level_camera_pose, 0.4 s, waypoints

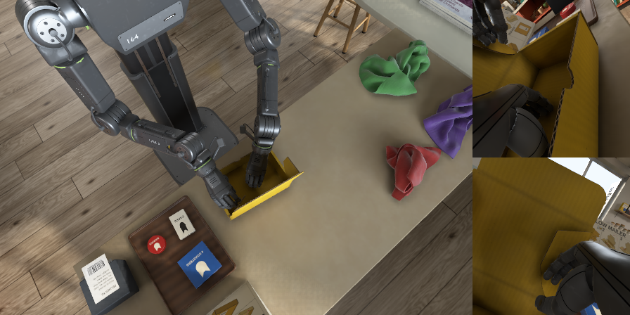R -49 815 212, 43 88 -19, 36 -37 -86, 23, tips 12 21 104, 18 55 105, 3 58 105, -11 58 102, -23 60 91. L 6 930 324, 0 100 -2, 33 2 94, 69, tips 13 4 104, 17 -78 106, 3 -79 105, -10 -81 102, -23 -81 89. Base. Camera 944, -5 92 38, 100 6 0
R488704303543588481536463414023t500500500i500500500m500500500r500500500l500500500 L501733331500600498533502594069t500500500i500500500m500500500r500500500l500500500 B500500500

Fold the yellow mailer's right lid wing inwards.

R493705299543588479534463414024i500503501 L501735331499600498533502594066t500496501i501499500m500499501l500501500
